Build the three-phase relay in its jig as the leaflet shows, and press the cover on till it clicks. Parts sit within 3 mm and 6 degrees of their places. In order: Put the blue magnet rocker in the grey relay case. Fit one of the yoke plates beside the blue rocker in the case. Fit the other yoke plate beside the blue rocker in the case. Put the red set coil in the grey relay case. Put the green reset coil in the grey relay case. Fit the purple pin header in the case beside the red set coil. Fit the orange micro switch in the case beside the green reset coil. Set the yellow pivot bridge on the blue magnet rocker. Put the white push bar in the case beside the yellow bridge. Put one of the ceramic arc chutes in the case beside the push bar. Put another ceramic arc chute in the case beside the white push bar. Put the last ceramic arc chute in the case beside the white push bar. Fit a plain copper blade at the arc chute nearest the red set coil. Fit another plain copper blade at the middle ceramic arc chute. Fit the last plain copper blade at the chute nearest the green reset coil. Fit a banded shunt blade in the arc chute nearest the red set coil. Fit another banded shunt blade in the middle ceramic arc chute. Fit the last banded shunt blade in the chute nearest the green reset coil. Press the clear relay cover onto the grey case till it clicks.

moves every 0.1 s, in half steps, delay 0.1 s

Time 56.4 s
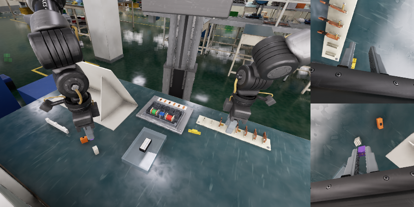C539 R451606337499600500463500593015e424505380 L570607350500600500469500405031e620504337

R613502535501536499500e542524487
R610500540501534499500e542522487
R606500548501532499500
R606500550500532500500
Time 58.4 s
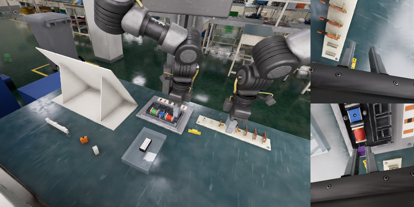C539 R524611372500600500546500589015e469516373 L570608350500600500469500405031e620504337

R503516500
R503524500
R500528500
R500526500
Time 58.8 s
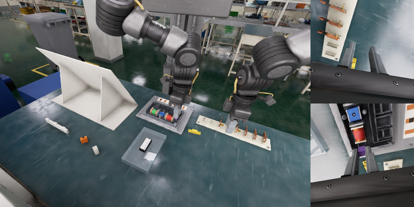C539 R524614372500600500546500589015e470518374 L570608350500600500469500405031e620504337

R501522501
R500512500
R500506500
R500502500
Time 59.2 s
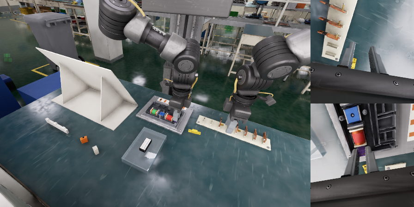C539 R524618372500600500546500589015e471521375 L570608350500600500469500405031e620504337

hold
hold
R500506500
R500510500
hold
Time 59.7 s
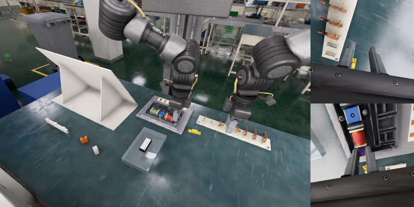C539 R524619372500600500546500589015e471521376 L570608350500600500469500405031e620504337

R500504500500502500510
R500502500500502500504
hold
L500500500
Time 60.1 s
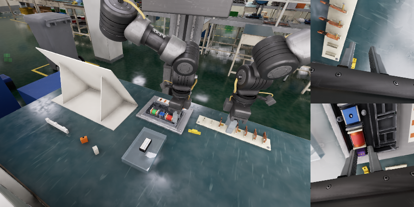C539 R525620372500600500547500588023e471522376 L570607350500600500469500405031e620504337

R500498500
R500488500
R497474500
R490458493500504500500
